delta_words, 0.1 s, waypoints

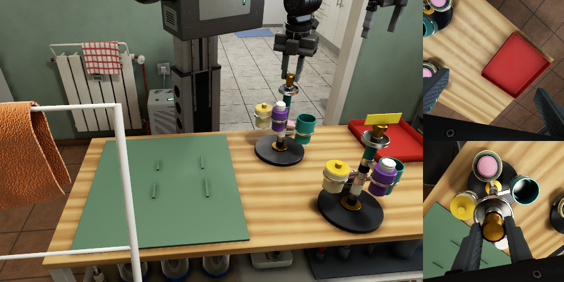R 233 364 843, 0 100 1, 87 0 -50, 29. L 493 254 915, 0 100 0, 87 0 50, 110. Base. Camera 647, 0 58 81, 100 0 0

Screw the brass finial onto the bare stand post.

R down 2 cw 54 close 29 L right 1 B500500500
